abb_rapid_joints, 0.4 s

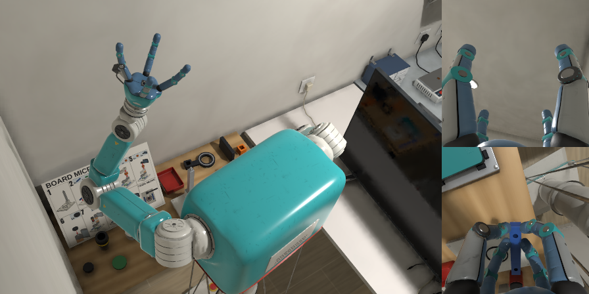R joints 28 34 -82 109 32 -79 -24, 220 -148 860, 0 0 -100, -31 95 0, 21, tips 0 -17 123, 17 0 123, 0 18 122, -17 0 122. L joints 66 20 -1 129 -27 -7 -22, 258 170 1784, -15 -28 95, 62 72 31, 126, tips 0 73 123, 73 0 123, 0 -73 123, -73 0 123. Torso joints 672. Base. Camera -352 557 2414, 43 -44 -79, -64 -77 8
T_ROB_R: MoveAbsJ [27.7,34.1,-81.6,109.5,31.8,-79.0,-23.9], vmax, fine, tool0;
T_ROB_R: g_MoveTo 21.2;
T_ROB_R: Set_thumb [0.0,-17.0,123.0];
T_ROB_R: Set_index [17.0,0.0,122.7];
T_ROB_R: Set_middle [0.0,17.6,122.1];
T_ROB_R: Set_ring [-16.7,0.0,122.1];
T_ROB_L: MoveAbsJ [66.3,20.2,-0.6,128.5,-27.1,-6.7,-22.0], vmax, fine, tool0;
T_ROB_L: g_MoveTo 126.1;
T_ROB_L: Set_thumb [0.0,72.7,123.1];
T_ROB_L: Set_index [72.8,0.0,123.1];
T_ROB_L: Set_middle [0.0,-72.8,123.1];
T_ROB_L: Set_ring [-72.8,0.0,123.1];
Set_torso [672.2];
Set_base [0.0,0.0,0.0];

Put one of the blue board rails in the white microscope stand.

T_ROB_R: MoveAbsJ [27.8,33.1,-73.4,114.8,35.6,-88.9,-10.0], vmax, fine, tool0;
T_ROB_R: g_MoveTo 6.3;
T_ROB_R: Set_thumb [0.0,-5.4,117.5];
T_ROB_R: Set_index [1.0,-1.0,114.7];
T_ROB_R: Set_middle [1.0,3.6,115.1];
T_ROB_R: Set_ring [-2.7,-1.0,115.1];
Set_base [-0.2,0.0,0.0];
